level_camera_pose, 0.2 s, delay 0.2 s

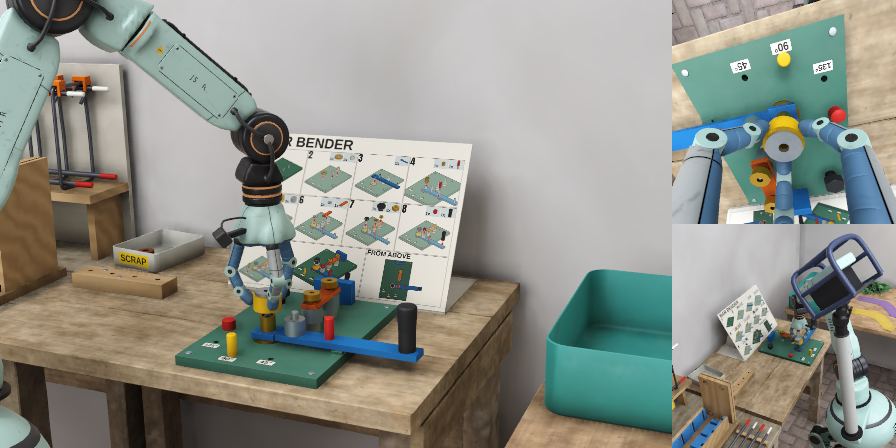R -117 501 1427, 0 100 -1, -37 1 93, 37, tips 0 -26 146, 22 13 146, -23 14 146. Base. Camera 570, -1 26 96, 100 2 0
R471625607500600499463501593037t500500500i500500500m500500500 B500500500

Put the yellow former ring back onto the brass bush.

R470628607500600499463501593022t500516493i480488490m520488490
